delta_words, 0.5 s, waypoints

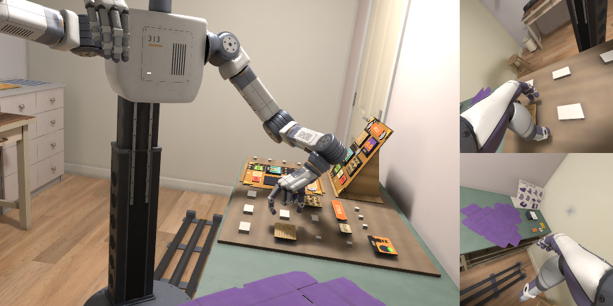R -228 39 806, 0 100 0, 52 0 -86, 96, tips 15 -12 123, 21 106 124, 4 106 125, -13 107 122, -28 104 102. L 217 456 1099, 0 100 1, 97 0 25, 69, tips 15 -4 125, 24 -88 125, 6 -89 125, -10 -40 66, -21 -39 60. Base. Camera 517, 3 26 96, 99 -10 0

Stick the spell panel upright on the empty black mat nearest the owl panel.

R right 0 tipaway 0t500500500 L left 9 down 9 near 72 cw 21 open 1t500500500i500500500m500500500r500500500l500500500
